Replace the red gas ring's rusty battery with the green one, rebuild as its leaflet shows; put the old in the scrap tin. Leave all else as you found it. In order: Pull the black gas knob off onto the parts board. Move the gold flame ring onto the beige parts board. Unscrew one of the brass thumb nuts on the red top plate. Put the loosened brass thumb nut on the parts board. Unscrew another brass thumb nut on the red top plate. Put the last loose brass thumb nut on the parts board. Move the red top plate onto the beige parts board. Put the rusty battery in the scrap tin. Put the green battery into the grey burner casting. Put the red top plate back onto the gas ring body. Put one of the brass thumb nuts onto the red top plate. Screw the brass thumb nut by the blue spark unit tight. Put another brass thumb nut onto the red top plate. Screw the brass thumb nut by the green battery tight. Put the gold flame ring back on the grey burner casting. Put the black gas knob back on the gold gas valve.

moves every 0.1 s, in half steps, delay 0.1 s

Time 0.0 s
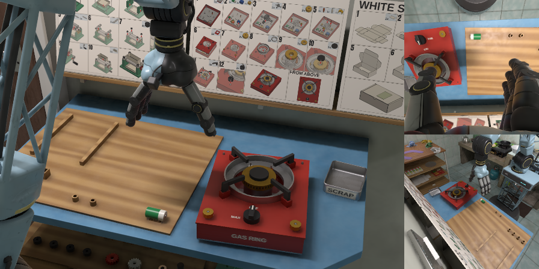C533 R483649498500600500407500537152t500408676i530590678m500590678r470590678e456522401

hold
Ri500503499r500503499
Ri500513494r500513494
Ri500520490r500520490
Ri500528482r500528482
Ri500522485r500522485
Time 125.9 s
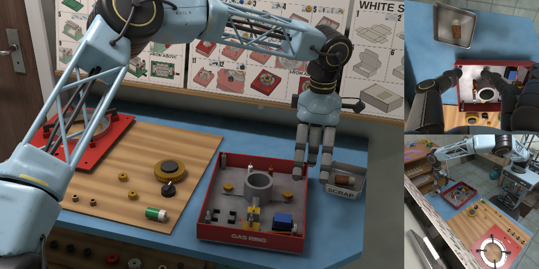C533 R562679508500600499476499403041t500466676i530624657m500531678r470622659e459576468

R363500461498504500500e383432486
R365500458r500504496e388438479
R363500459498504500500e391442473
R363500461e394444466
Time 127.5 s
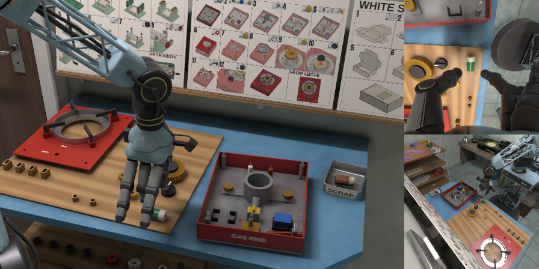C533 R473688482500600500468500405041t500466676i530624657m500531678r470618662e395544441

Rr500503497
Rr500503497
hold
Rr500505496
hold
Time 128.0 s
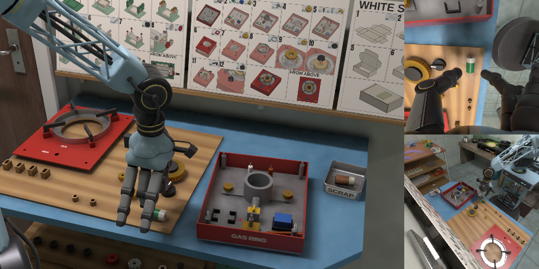C533 R473689482500600500468500405041t500466676i530624657m500531678r470616665e395545442

hold
R500514500r500505496
R500532500r500504496
R500550502
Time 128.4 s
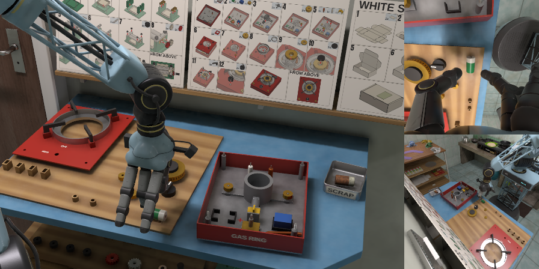C533 R473690482500600500468500405041t500466676i530624657m500531678r470621660e395545442

R500554502r500504496
R500550500
R500538500t500502500m500498500r500504496
R500520500t500506500m500495500
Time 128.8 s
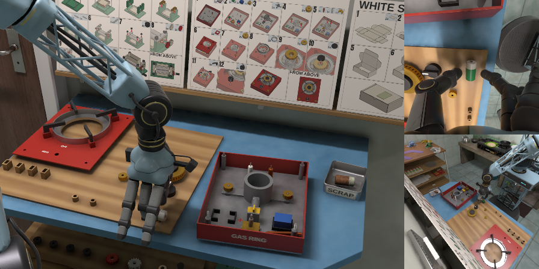C533 R473700482500600500468500405041t500466676i530624657m500531678r470621660e398550449

Rt500509500m500491500
Rt500511500m500489500
Rt500504499i500499501m500495499r500504496
Rt500509497i500494505m500488496r500501499
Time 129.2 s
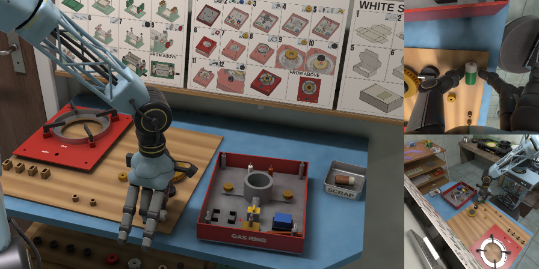C533 R473703482500600500468500405026t500474676i530624657m500523678r470620661e399551450

Rt500513495i500493506m500482493r500498502
Rt500514495i500492506m500481492r500495504
Rt500514495i500492506m500480492r500494505
Ri500492506r500493505
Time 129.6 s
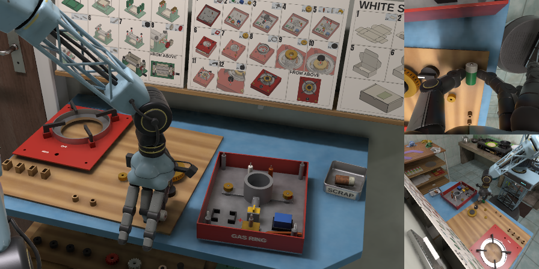C533 R473703482500600500468500405020t500476675i530617663m500520677r470616665e399551450

Ri500492505r500494504
Ri500492505
Ri500492505
Ri500492505r500502498
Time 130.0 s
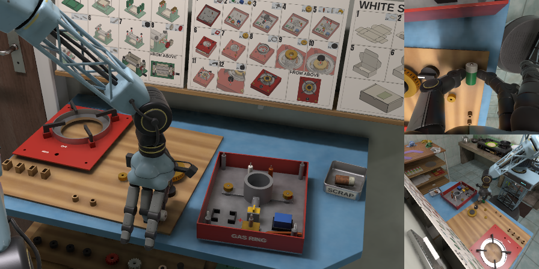C533 R473703482500600500468500405020t500476675i530608669m500520677r470606672e399551450

R500488500i500492505
R500466500i500493504
R500436500
R504406499e474460447
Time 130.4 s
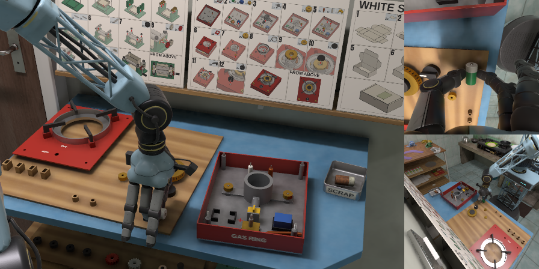C533 R473700482500600500468500405020t500477675i530599675m500520677r470602674e398550448

R526402500498498500500
R564424499494494501500
R603458498492492503500
R621484499490490503500
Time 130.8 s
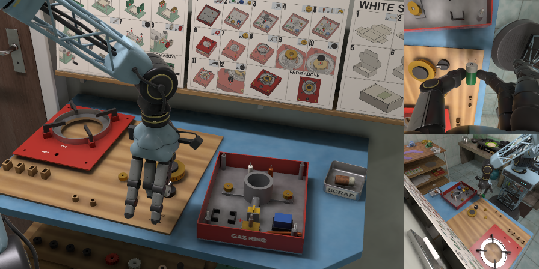C533 R478683482500600499470499405020t500477675i530597676m500520677r470602674e397543441

R623496497490490503500
R617502500492490501500
R607502499494492501500
R576512497496494501500
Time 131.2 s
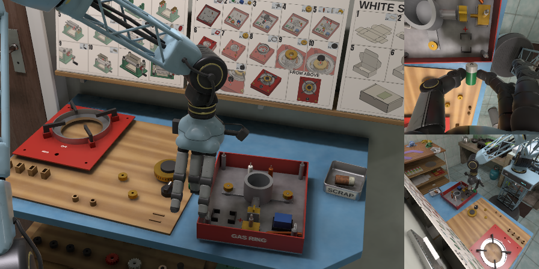C533 R503681482498600493477492403020t500477675i530597676m500520677r470602674e414549451

R544520498
R516516500
R504506499
hold
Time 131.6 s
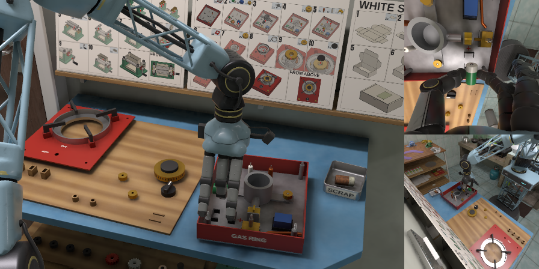C533 R514684481498600491479490403020t500477675i530597676m500520677r470602674e422553457

hold
hold
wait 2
R502518500
R502540502500498500500
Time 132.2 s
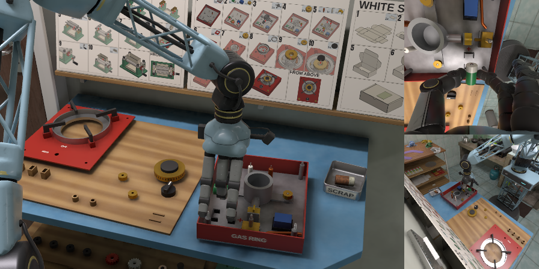C533 R514684481498600491479491403020t500477675i530597676m500520677r470602674e423554457

R502558502e512534529
R502562500
R502552498
R500538498
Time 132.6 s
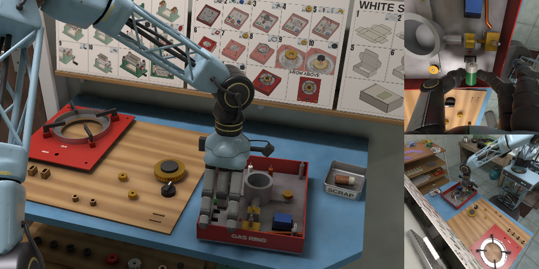C533 R514694482498600491480490402020t500477675i530597676m500520677r470602674e424559462

R500528500
R500524500
R500516500
hold
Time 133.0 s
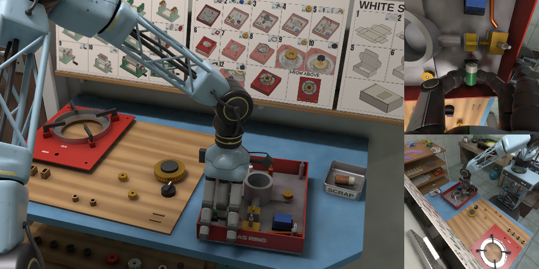C533 R514701481498600491480490402020t500477675i530597676m500520677r470603673e427562464

hold
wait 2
R500500500500500500500
hold
hold
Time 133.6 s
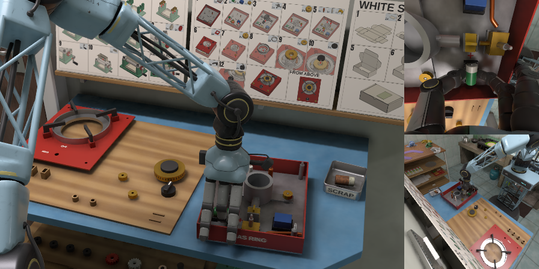C533 R514701481498599490480489402020t500477675i530598676m500520677r470604673e427563465

hold
R500500500500500500500
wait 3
R500500502t500510497m500486495r500499501
R500502502502500500500t500503499m500496499r500501499
R500502502t500499500m500501500r500501500
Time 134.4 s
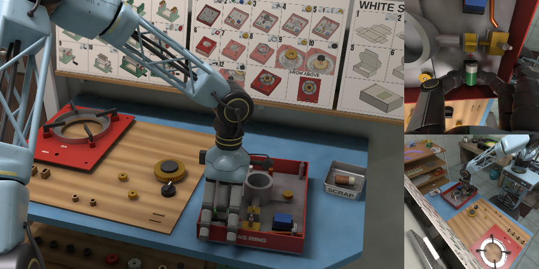C533 R514701481498599490480489403020t500477675i530597676m500520677r470603673e427563465

R500498500r500498501
R500480502t500499500i500499500r500501500
R500460500t500499500m500500499
R500434500t500496500i500505497m500504500r500505497
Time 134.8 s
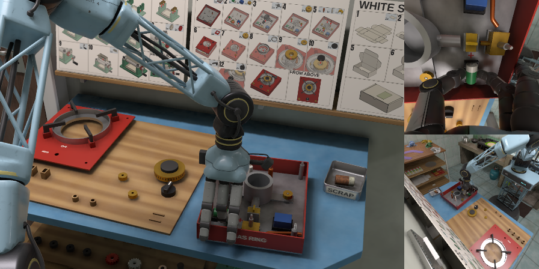C533 R514700482498599490480490402023t500475675i530597675m500522677r470603673e427562464

R500420500i500515491m500505500r500509494
R500424500t500496500i500517490m500505501r500515490
R500442500i500516489r500510493
R500470500i500513490
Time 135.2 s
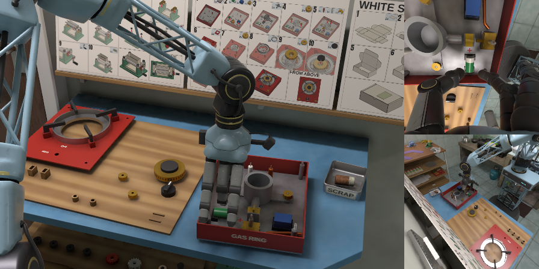C533 R514684481498600491481491402031t500471676i530611667m500526677r470613666e423553457

Ri500510492r500505496
R500500500500500500500i500507495m500501500r500506495
Ri500504497r500506495
Rr500505495
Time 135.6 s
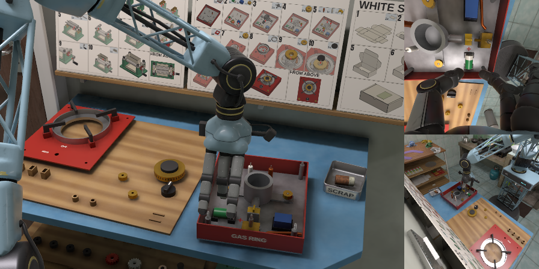C533 R514682482498600491480490402033t500471676i530624658m500527678r470620661e422553456

Rt500497501i500498501m500503501r500502498
Rt500482506i500492506m500518505r500493505
Rt500459506i500483511m500537505r500483511
Rt500445501i500476514m500554500r500476514
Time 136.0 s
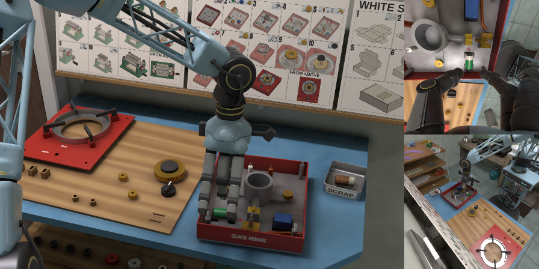C533 R514682482498600491480491402042t500467677i530618663m500532680r470618663e422553456

Rt500456497i500481510r500481510
Ri500491503m500529494r500491503
Rt500485495
Rm500506498
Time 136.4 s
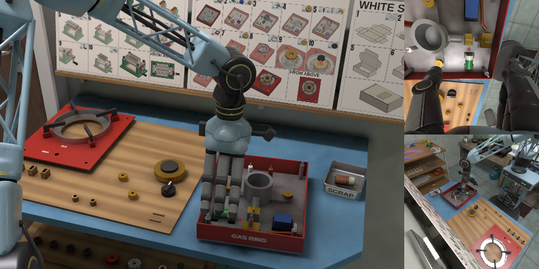C533 R514682481498600491480491402145t500416679i530590680m500584680r470590680e422553456

Ri500501498r500501498
Ri500502499r500502499
Ri500510495r500510495
Ri500517491r500517491
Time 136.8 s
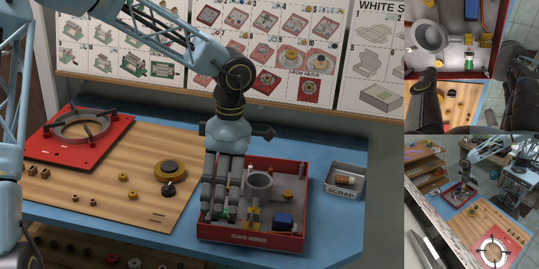C533 R514682481498600491480491402152t500408676i530592677m500591678r470592677e422553456

Ri500526484r500526484
hold
Ri500514490r500514490
Ri500509493r500509493
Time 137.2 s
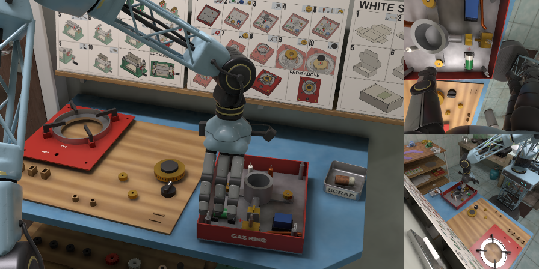C533 R514682481498600491480490402152t500407676i530615664m500591678r470615664e422553456

Ri500506495r500506495
hold
R500506500t500504500m500496500
R498516498502500500500t500507500m500493500
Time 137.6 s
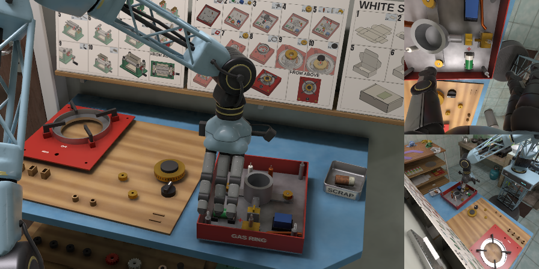C533 R514682482498600491480491402152t500407676i530624657m500590678r470624657e422553456

R498524498504502499500t500509500m500490500
R497526496t500510499m500490500
R498520498t500509499m500490500
R498510498502500500500t500508499m500490499
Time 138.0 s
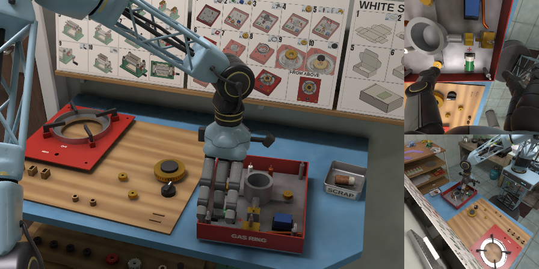C533 R514686481498600492480492402139t500417677i530624657m500580678r470624657e423554457

R500502500t500507500m500489500
Rt500507500m500489500
Rt500507500m500489500
Rt500507500m500489500
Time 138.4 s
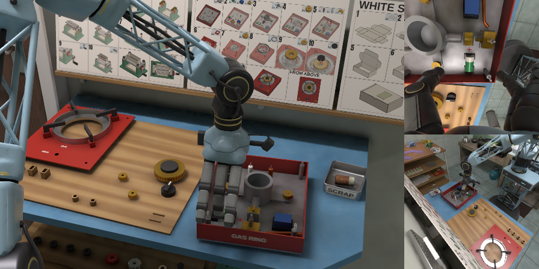C533 R514687481498600493480493402117t500426676i530624657m500567678r470624657e424554457

Rt500508500m500489500
Rt500508500m500488500
Rt500509500m500488500
Rt500509500m500488500
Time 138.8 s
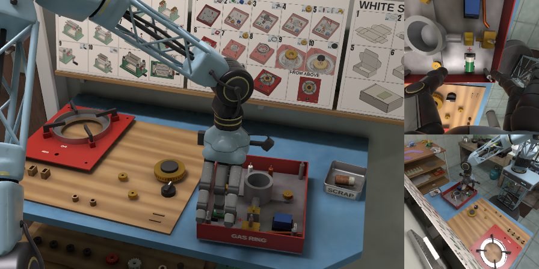C533 R513687481498600493480493402096t500434676i530624657m500553678r470624657e424554457

Rt500509499m500488500
Rt500509500m500488500
Rt500509500m500488500
Rt500509500m500495500
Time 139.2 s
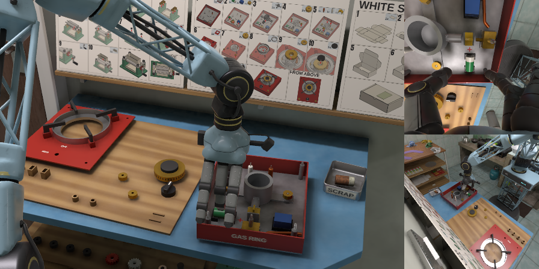C533 R513687481498600493480493402072t500444676i530624657m500539678r470624657e424554457

Rt500511500m500495500
Rt500512500
Rt500512500
Rt500512500
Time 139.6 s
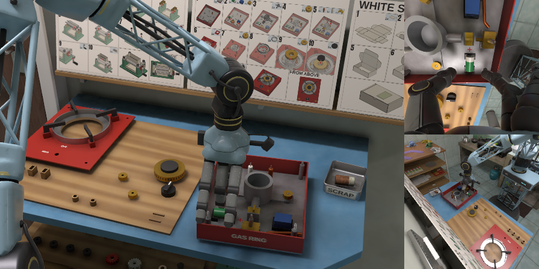C533 R513687481498600493480493402053t500455676i530624657m500532678r470624657e424554457

Rt500502499i500500501m500496499r500500501
Rt500505498i500496503m500489497r500496504
Rt500503500i500501500m500501500r500501500
Rt500504500i500501500m500498500r500499500
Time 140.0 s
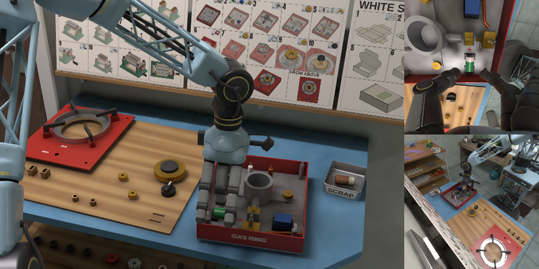C533 R513687481498600493480493402041t500463676i530624658m500527677r470624657e424554457

Rt500508499i500497503m500493498r500498502
Rt500502500i500500499m500503501r500502498
hold
R500502500m500508502r500504496
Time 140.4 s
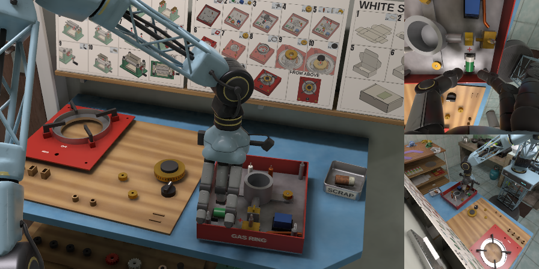C533 R513687481498600493480493402030t500469675i530620661m500523676r470621661e424554457

R500516500i500505496r500503497
R502532500r500503497
R502550498r500504496e508528525
R500558498i500504496e510532527
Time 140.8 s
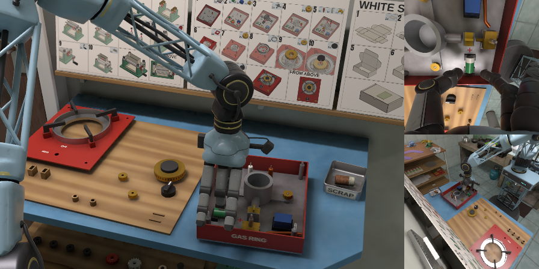C533 R514690481498600493480493402039t500468675i530621660m500530678r470622660e425555458

R500554498
R502540500t500501500i500502498m500498500r500503497
R500520500t500504500m500495500
R498506500t500508500m500491500
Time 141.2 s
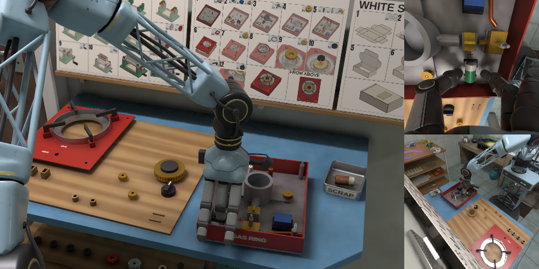C533 R514701481498600493480493402039t500468675i530622659m500530678r470621660e427561463

Rt500510501m500494500
Rt500504501m500495500
Rt500504500m500495500
R500502498t500502499i500502498m500494498r500503497
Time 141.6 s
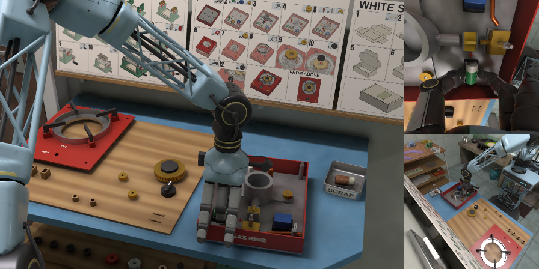C533 R514702481498600493480493402024t500475676i530622660m500523678r470621660e427561463

Rt500508497i500499501m500487495r500500499
Rt500513494i500495504m500480491r500496503
Rt500514495i500492506r500494505
Rt500514495i500491507m500480492r500494504
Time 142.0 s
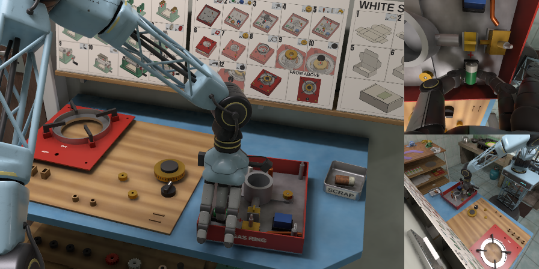C533 R514702481498600493480493402020t500476676i530620661m500520677r470617664e427561463

Ri500492506r500496503
Ri500492505r500497502
Ri500496503r500495503
Ri500497502r500497502
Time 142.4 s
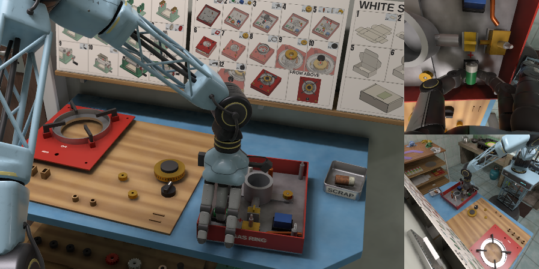C533 R514702481498600493480493402020t500476675i530609669m500520677r470610669e427561463

R498502500i500496502r500497502
Ri500499501r500496502
Ri500499501r500498501
R498502500i500497501r500498501
Ri500500499r500497501
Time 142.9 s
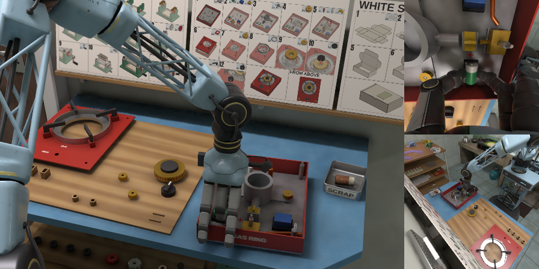C533 R514702481498600493479493402020t500477675i530606672m500520677r470604672e427561463

hold
R500500500
Ri500503498r500495502
hold
Rr500495502
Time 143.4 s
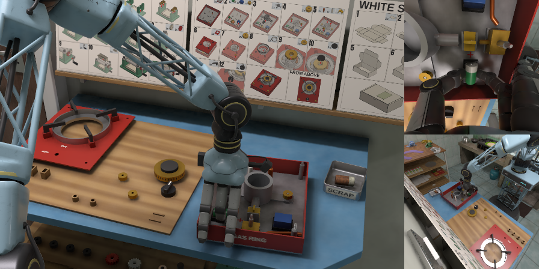C533 R514702481498600493479493402020t500476675i530606672m500519677r470597675e427561463

Rt500512496i500504497m500483494
Rt500505499i500501499m500493498r500500501
R498502500t500499500i500500501m500500501r500502499
Rm500501500
Rt500499500
R500486500t500499500m500501499
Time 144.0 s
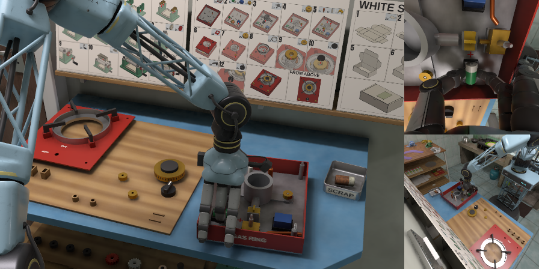C533 R513702481498600493479493402023t500475676i530605672m500521678r470598675e427561463

R500466500t500497500i500502499m500502499r500502499
R500436500t500495500m500504500
R500418500t500497500i500509494m500505500r500512494
R500420500t500498500m500504501r500518489
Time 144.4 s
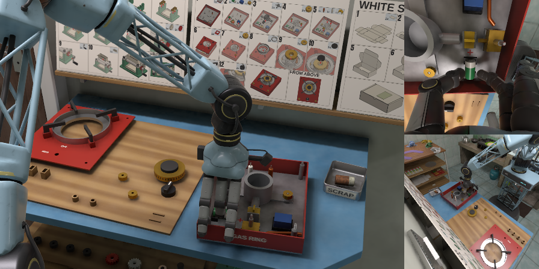C533 R513695481498600493479493402027t500473676i530606671m500523677r470599674e425557460

R500438500i500514490r500518488
R500464502r500514490
Ri500506495m500501500r500509493
R500498500i500507494r500506495
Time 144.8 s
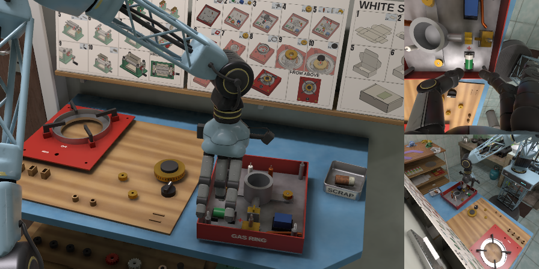C533 R513682481498600494480493402033t500471676i530617663m500527678r470618662e422551454

R500500500
hold
Rt500498501i500501499m500502501r500499500
Rt500485505i500494505m500514504r500493506
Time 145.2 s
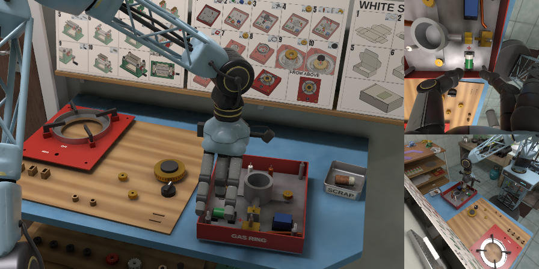C533 R513682481498600493480493402033t500471676i530624658m500527678r470624657e422551454

Rt500463506i500482513m500536505r500482513
Rt500449502i500473517m500547501r500473517
Rt500453497i500473515m500544497r500473515
Rm500529495
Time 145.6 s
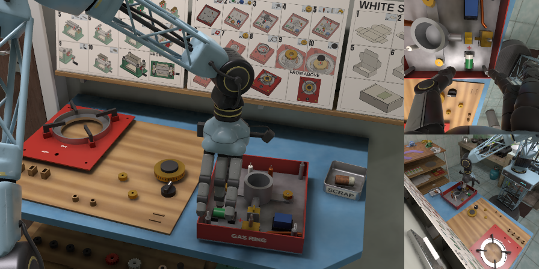C533 R513682481498600493480493402093t500442682i530608669m500558683r470608669e422551454

Rt500480495m500518496
hold
Rt500494498
R494500503t500501499i500496501m500497500r500496501
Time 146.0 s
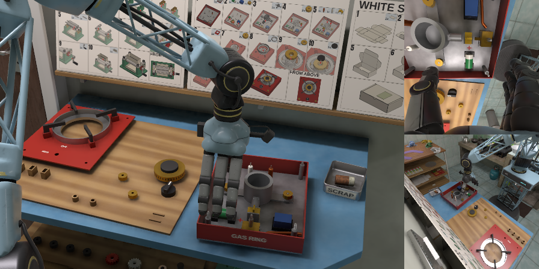C533 R513682481498600493480493402152t500409677i530591678m500589678r470591678e422551454

R479500511t500506499i500493500m500492500r500493500
R457500524t500509499i500490500m500490500r500490500
R431500542500502498500t500510500i500489500m500490500r500489500e445502498
R409500555t500509500i500490500m500490500r500490500e428504494
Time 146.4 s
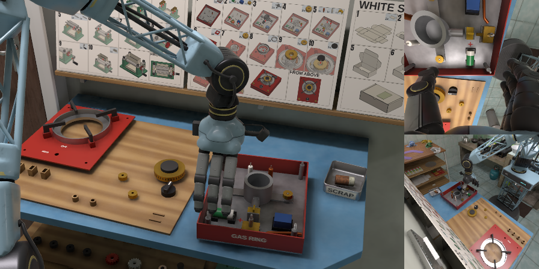C533 R509682483498600493480493402145t500414676i530584678m500582678r470584678e419551454

R390500566502504500500t500508500i500490500m500489500r500490500e420504491
R382500569t500507500i500496500m500496500r500496500e419504487
R379500572502504500500t500506500i500496500m500496500r500495500
R377500572t500498500i500499500m500499500r500499500
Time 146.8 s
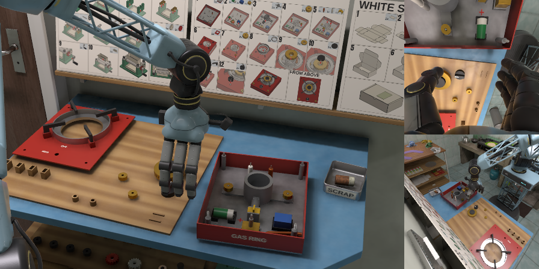C533 R488682496499600494477494403123t500424677i530572678m500571678r470572678e404552452

R377500572502504500500t500500501i500495500m500496500r500496500
R379500572t500499499i500498500m500499500r500498500
R377500574502504502500t500504499i500498500e432522489
R377502574t500502499i500499500m500499500r500499500
